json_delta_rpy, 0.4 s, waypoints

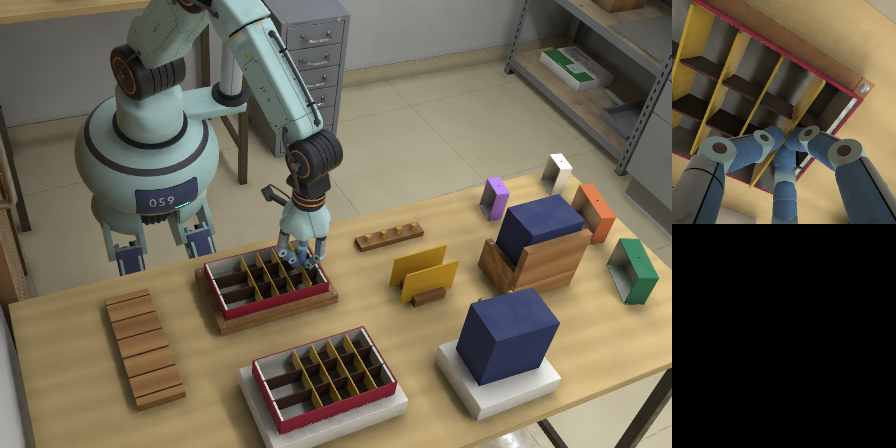R 456 139 57, 0 -3 -100, 3 100 -3, 0, tips 0 -8 146, 6 5 146, -6 4 146. Camera 1320 -321 1067, -63 38 -68, 44 89 10

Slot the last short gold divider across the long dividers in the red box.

{"arm": {"position": {"x": 0.0, "y": 0.0, "z": -3.1}, "thumb": {"thumb_x": 0.0, "thumb_y": 4.5, "thumb_z": -2.5}, "index": {"index_x": -6.0, "index_y": -4.0, "index_z": -3.5}, "middle": {"middle_x": 5.5, "middle_y": -3.5, "middle_z": -3.5}}}
